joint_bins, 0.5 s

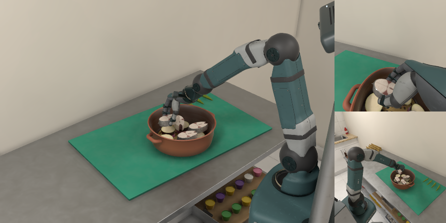R joints 14 12 121 5 33, 586 -97 130, 24 28 -93, 77 -64 0, 38, tips 15 12 124, 21 65 126, 4 66 126. Torso joints 586. Base. Camera -178 1218 1080, 43 -74 -52, -86 -50 0

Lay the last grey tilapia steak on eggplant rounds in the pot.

128 135 132 117 128 62 128 128 128 128 128 128 128 128 128 128 128 128 128
